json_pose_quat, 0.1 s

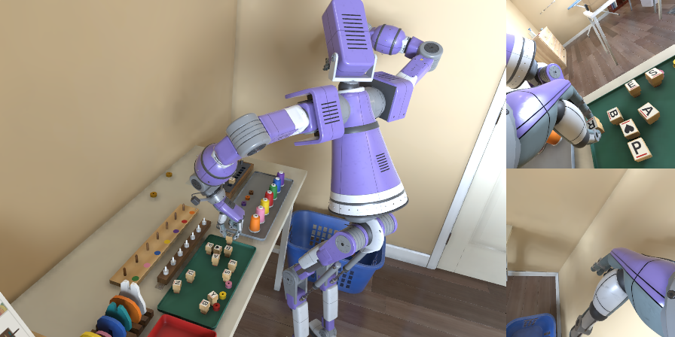R 452 -355 441, 0 0 -100, 100 0 0, 96, tips 15 -12 123, 21 106 124, 4 106 125, -13 107 122. L 72 462 61, 0 0 -100, 76 65 0, 8, tips 15 -29 124, 16 -60 125, 7 -44 68, -10 -40 60. Base. Camera -760 1061 893, 68 -55 -48, -59 -80 8
{"right": {"position": [0.452, -0.355, 0.441], "rotation": [0.001, 0.706, 0.708, 0.001], "gripper": 0.096, "thumb": [0.015, -0.012, 0.123], "index": [0.021, 0.106, 0.124], "middle": [0.004, 0.106, 0.125], "ring": [-0.013, 0.107, 0.122]}, "left": {"position": [0.072, 0.462, 0.061], "rotation": [0.000, -0.420, -0.908, -0.001], "gripper": 0.008, "thumb": [0.015, -0.029, 0.124], "index": [0.016, -0.060, 0.125], "middle": [0.007, -0.044, 0.068], "ring": [-0.010, -0.040, 0.060]}, "base": [0.000, 0.000, 0.000]}

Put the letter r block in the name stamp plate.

{"left": {"position": [0.089, 0.450, 0.103], "gripper": 0.000, "thumb": [0.017, -0.046, 0.119], "index": [0.018, -0.045, 0.119], "middle": [0.007, -0.044, 0.065], "ring": [-0.010, -0.041, 0.057]}}
